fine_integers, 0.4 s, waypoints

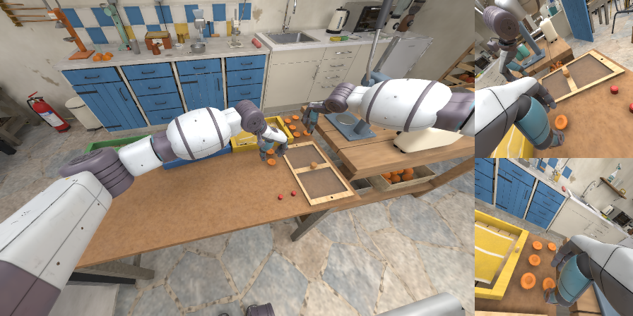R 787 -521 70, 1 0 -100, 96 -27 1, 53, tips 21 21 153, 30 95 155, 6 95 155. L 628 -261 69, -1 0 -100, -17 98 0, 56, tips 21 -20 153, 30 -96 154, 6 -96 154. Base. Head -12 50. Camera 207 -16 601, 63 -13 -77, -21 -98 0
78681,-52099,6955,24955,19013,117,5327,2100,2109,15345,3036,9488,15453,570,9465,15459,62757,-26110,6864,2716,-31220,31,5576,2143,-1999,15304,2992,-9586,15421,582,-9645,15438,0,0,0,-2086,8734

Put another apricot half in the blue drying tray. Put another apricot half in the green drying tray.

78631,-53166,4320,25037,18909,113,5373,2119,2136,15346,3031,9509,15448,574,9402,15455,62431,-27271,4196,2587,-31315,71,5603,2151,-1975,15305,2988,-9591,15418,586,-9651,15433,-1,10,0,-2078,8735
